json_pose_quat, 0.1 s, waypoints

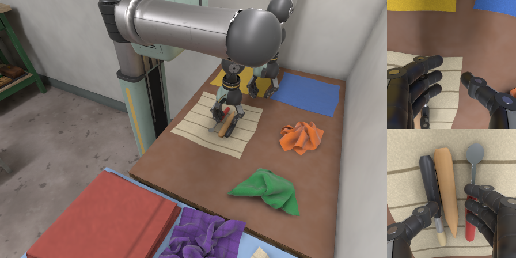R 315 -61 837, 0 -1 -100, -100 3 0, 36, tips 0 -28 145, 23 26 147, 0 26 147, -23 27 147. L 397 97 879, 1 0 -100, 100 1 1, 24, tips 0 22 145, 23 -20 146, 0 -20 146, -23 -20 146. Base. Camera 510 -705 1429, -34 63 -70, 89 45 -2
{"right": {"position": [0.315, -0.061, 0.837], "rotation": [0.003, 0.695, -0.719, 0.003], "gripper": 0.036, "thumb": [0.000, -0.028, 0.145], "index": [0.023, 0.026, 0.147], "middle": [0.000, 0.026, 0.147], "ring": [-0.023, 0.027, 0.147]}, "left": {"position": [0.397, 0.097, 0.879], "rotation": [0.002, 0.704, 0.710, 0.002], "gripper": 0.024, "thumb": [0.000, 0.022, 0.145], "index": [0.023, -0.020, 0.146], "middle": [0.000, -0.020, 0.146], "ring": [-0.023, -0.020, 0.146]}, "base": [0.000, 0.000, 0.000]}

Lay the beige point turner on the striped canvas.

{"right": {"position": [0.317, -0.062, 0.852], "gripper": 0.037, "thumb": [0.000, -0.027, 0.145], "ring": [-0.023, 0.027, 0.146]}, "left": {"position": [0.397, 0.097, 0.878], "rotation": [0.002, 0.702, 0.712, 0.003], "gripper": 0.025, "ring": [-0.023, -0.021, 0.146]}}
